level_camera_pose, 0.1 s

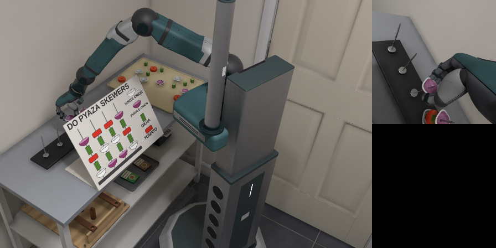R -436 1224 1404, 11 99 -2, -98 11 14, 32, tips 15 20 124, 21 68 126, 4 67 125. Base. Camera 1345, 3 66 75, 100 -5 0
R391806601511599498402511514032t500500500i500500500m500500500 B500500500

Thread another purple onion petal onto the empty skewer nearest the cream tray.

R391811601515599498402515514017t501509498i500494499m500498499
